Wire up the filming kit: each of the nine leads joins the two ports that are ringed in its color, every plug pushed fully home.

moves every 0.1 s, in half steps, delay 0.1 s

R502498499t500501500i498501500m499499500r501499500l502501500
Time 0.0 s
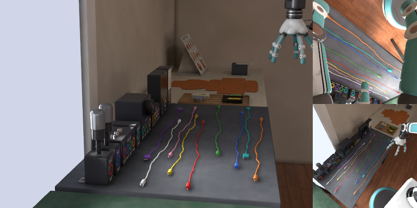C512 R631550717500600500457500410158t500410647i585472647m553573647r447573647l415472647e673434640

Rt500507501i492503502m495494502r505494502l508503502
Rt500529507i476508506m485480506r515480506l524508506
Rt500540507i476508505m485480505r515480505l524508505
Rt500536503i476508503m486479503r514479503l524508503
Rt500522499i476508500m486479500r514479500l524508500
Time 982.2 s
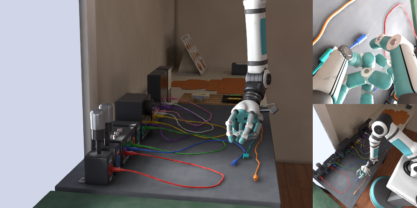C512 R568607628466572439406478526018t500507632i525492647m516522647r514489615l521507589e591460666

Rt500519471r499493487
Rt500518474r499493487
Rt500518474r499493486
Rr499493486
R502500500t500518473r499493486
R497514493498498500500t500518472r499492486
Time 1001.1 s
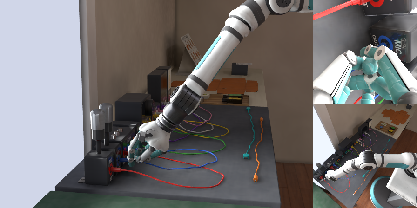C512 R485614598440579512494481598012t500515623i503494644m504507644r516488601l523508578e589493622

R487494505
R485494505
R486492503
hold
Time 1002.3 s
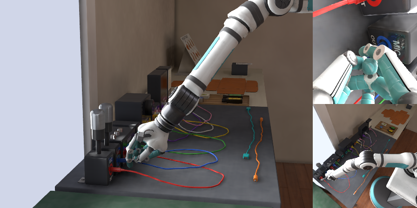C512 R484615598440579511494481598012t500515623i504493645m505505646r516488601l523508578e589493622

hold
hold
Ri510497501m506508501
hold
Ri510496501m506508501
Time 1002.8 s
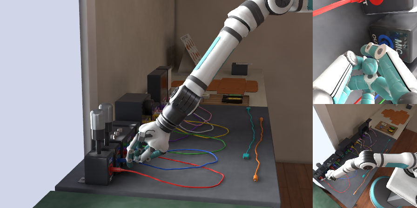C512 R485615598440579511493481598014t500516622i507493646m507506646r516488601l523508578e589493622

Ri510497500m508507500
Ri510497500m510505500
Ri508498499m512504499
Ri504499499m512504498
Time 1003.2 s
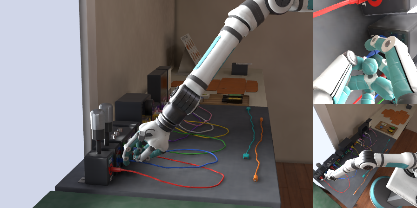C512 R484614598440579511493481598022t500515623i521488646m514515646r516488601l523508578e589493622

Ri501499500m511505498
Rm505507501
Ri501502501m497504503
Ri501503500m492502502
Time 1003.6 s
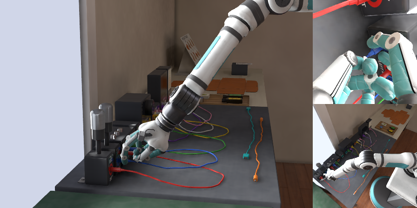C512 R484614598440579511493481598030t500516622i524487646m525521645r516488601l523508578e589493622

Ri501504500m492499501
R504496501m495499500
R510486500
R518476501500500502500
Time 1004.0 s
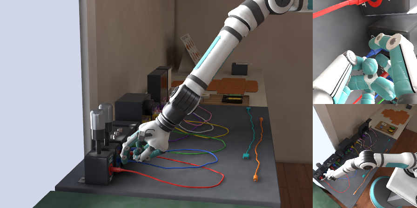C512 R485614598440579511493481598026t500516623i525491646m517522646r516488600l523508578e589493622

R526470507501500506500m499500500
R529470513501502508500
R525474516502502510500
R521482516502500510500
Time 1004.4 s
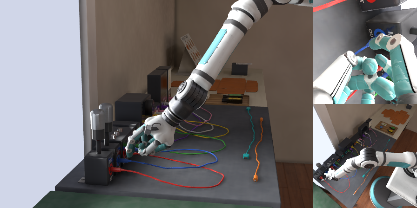C512 R489609599437577512494480598026t500516622i525491646m516521646r516488600l523508578e590485621

R512490510501500508500
hold
R502498502
hold
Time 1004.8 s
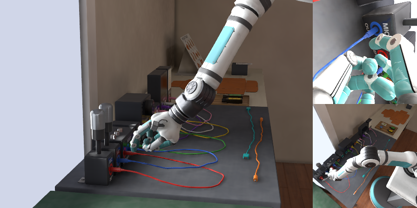C512 R491606600433573513495479598026t500516622i525491646m516521646r516488600l523508578e591481621

Rt500499503i510497500m506508500r495498509
Rt500479518r493501513
Rt500481512r492501513
Rt500480509r494502512
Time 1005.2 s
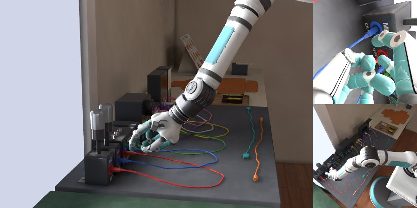C512 R491606600433573513495479598021t500504634i533489646m520528646r512488611l522507585e591481621

Rt500480507r497502509
Rr499502507
Rr499502507
Rr498502507
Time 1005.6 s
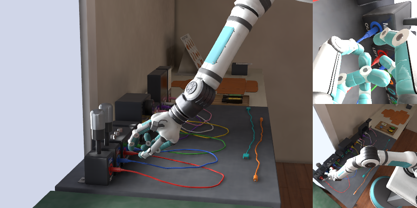C512 R491606600433573513496479598029t500481643i535488646m521529646r507490624l520507593e591481621

Rt500498501r498502507
Rt500498501r498502505
Rt500497502
Rt500497502
Rt500497502
R505496503t500498502
R511496514500502500500
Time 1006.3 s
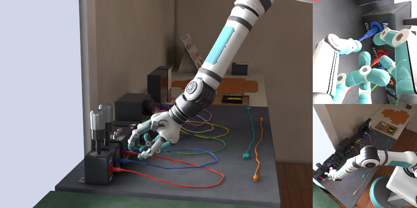C512 R491606600433573513495479598030t500476646i535488646m521529646r505493631l520507593e591481621

R517496527500506500500
R531498547500512500500
R542496563500516500500
R552496580500518500500
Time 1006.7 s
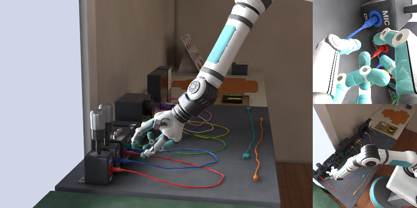C512 R496606608434573517502479598030t500475647i535488646m521529646r505493631l520507593e592476624

R555496589500520498500
R559498595500522498500
R561496594500522500500
R560496592500522500500
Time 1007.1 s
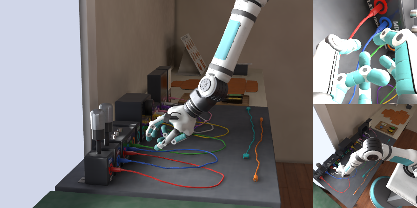C512 R508606627438574526516479597030t500476647i535488646m521529646r505493631l520507593e592469630

R558496593500524500500
R559498595500524498500
R558496593500522498500
R558496593500522500500
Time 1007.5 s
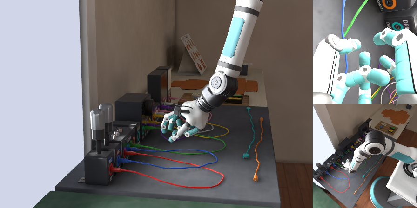C512 R519605645442574535530480593030t500476647i535488646m521529646r505493631l520507593e592465635

R556496593500522500500
R557498595500522498500
R557498595502522500500
R558498593502522500500
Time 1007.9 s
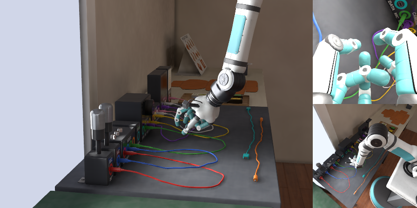C512 R532605668450575544546480586030t500476647i535488646m521529646r505493631l520507593e592460647

R558498593500522500500
R557498595500524500500
R557500595500524500500
R556500593500522498500
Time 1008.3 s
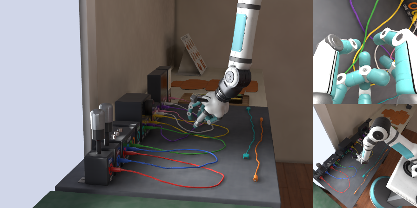C512 R545605688458575552560480577030t500476647i535488646m521529646r505493631l520507593e592458658

R556498593500522498500
R557498595500522500500
R557500595500522500500
R555500596500522500500
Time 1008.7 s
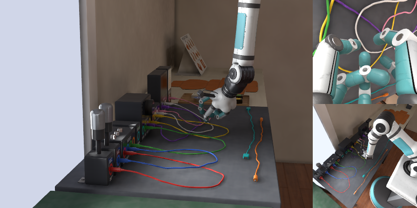C512 R556605706467575557570480568030t500476647i535488646m521529646r505493631l520507593e593457669

R554500594500522500500
R557500595500522500500
R557502595500522500500
R557502595500522500500
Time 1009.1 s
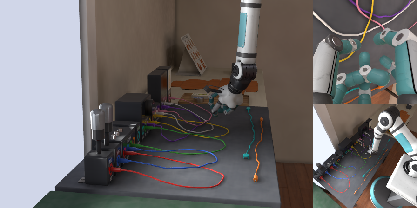C512 R567605727476576561581480556030t500476647i535488646m521529646r505493631l520507593e597457684

R554502594500522500500
R554500594500522498500
R554500594500522498500
R554502594500522500500
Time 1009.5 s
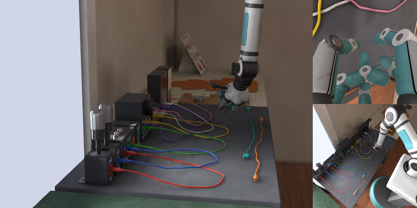C512 R581606750488576564589480540030t500476647i535488646m521529646r505493631l520507593e605458702

R554502594500522500500
R554500594500522500500
R554500594500522500500
R554502594500520500500
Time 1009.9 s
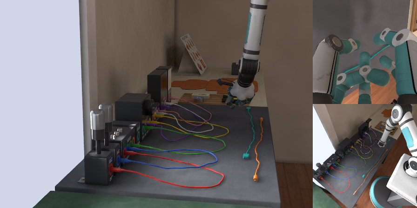C512 R593607771499576564595480525030t500476647i535488646m521529646r505493631l520507593e613461714

R552502592500520500500
R548500584500520500500
R542500571500516500500
R530498551502512500500
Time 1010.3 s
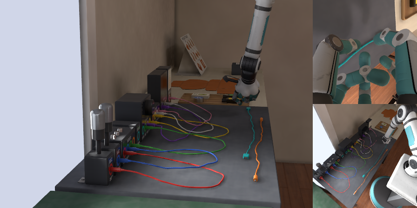C512 R604608791509577563597480511030t500476647i535488646m521529646r505493631l520507593e621464723

R520498533502508500500
R509498515
hold
hold
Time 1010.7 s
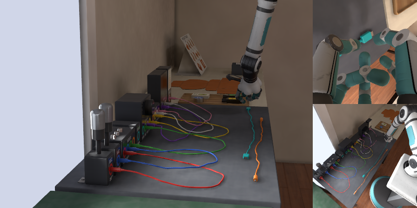C512 R607608797512577563598480506030t500476647i535488646m521529646r505493631l520507593e623466725

hold
R502498498
hold
R503500495
R503500493
R501498496
